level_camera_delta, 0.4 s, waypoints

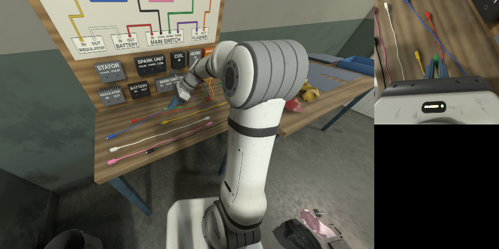R -84 383 521, -61 79 -12, -19 0 98, 11. Base. Camera 1255, 0 70 71, 100 0 0

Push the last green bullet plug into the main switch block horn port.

R520490541501554501489 B500500500
